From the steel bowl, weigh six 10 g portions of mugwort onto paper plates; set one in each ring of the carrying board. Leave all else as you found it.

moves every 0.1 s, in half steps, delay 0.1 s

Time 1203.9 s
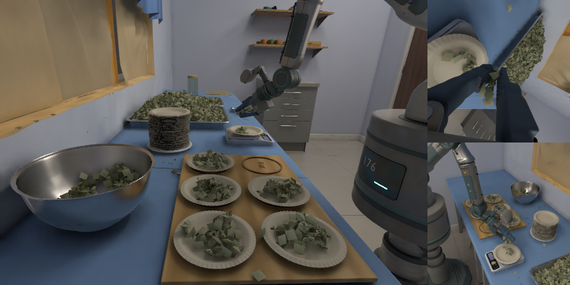C520 R528551507444559558459419542013e583422451

R524544506488504489500
R511524499478502480504
R504504496472500475500
R504504493470500473515
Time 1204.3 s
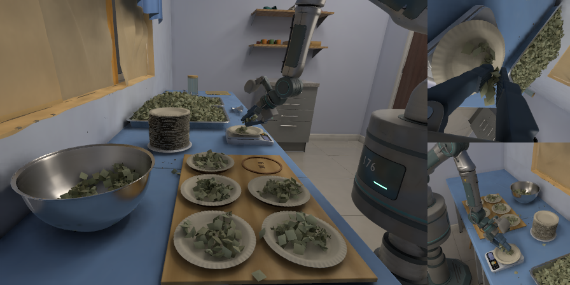C520 R534560509450566556455425549015e584426455

R499496501470500473500
R495492506469500472519
R485490514467500474500
R483494519469500475520
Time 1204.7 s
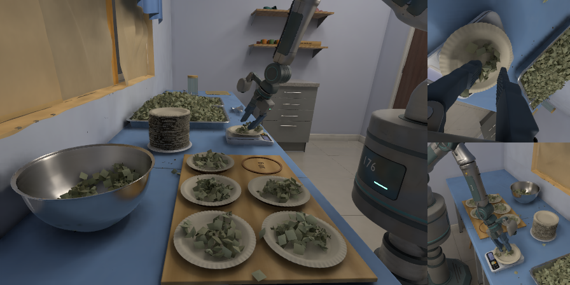C520 R533561510464584540443446562044e586421453

R480504525470500473500
R482510524473500473500
R488508513482500484500
R497502503493500493500
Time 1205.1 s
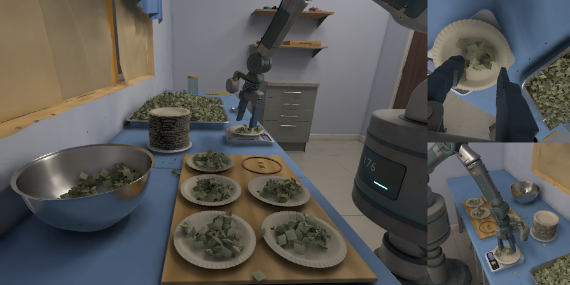C520 R529562515481596521436472571064e583427456

hold
hold
hold
hold
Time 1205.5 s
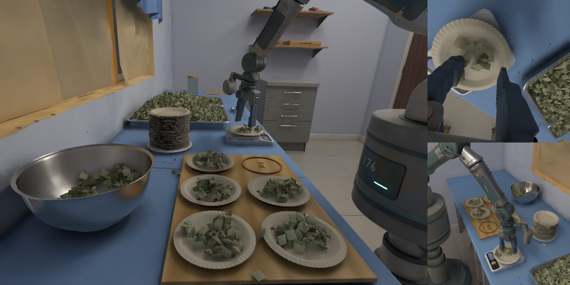C520 R529562515484597518435476572064e582429457

R510476485501500501478
R520456469500498500468
R519456437500494500500
R512476409499490499470
R508494388499486499500
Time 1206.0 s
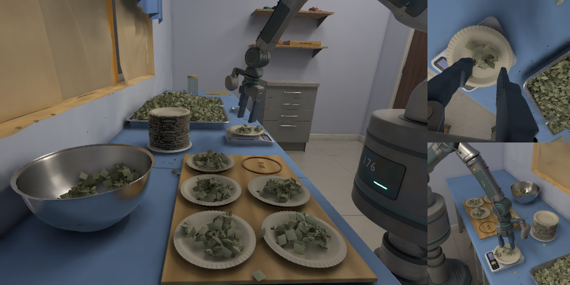C520 R531557509484597518434476571037e585422452

R510500385499486499500
R516504383499486499500
R519502383499484499495
R525502384499484499500
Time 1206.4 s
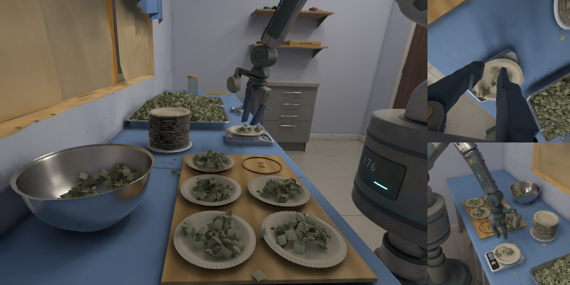C520 R533557487483597516427476564029e584415442

R527502393497486500500
R519502428497490500500
hold
hold
